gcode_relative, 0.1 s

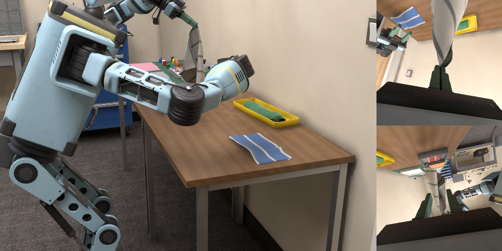R 529 -85 1015, -14 95 -28, -99 -14 1, 35. L 525 114 1173, 68 -44 -59, 56 83 4, 2. Base. Camera -32 -1584 1381, 28 90 -34, 95 -30 -1

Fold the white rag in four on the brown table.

T1 G91 G1 X2.1 Y3.7 Z-0.4 A-0.3 B0.0 C1.7 S35.2
T2 G91 G1 X-2.5 Y0.7 Z0.0 A0.2 B0.3 C-2.2 S0.0
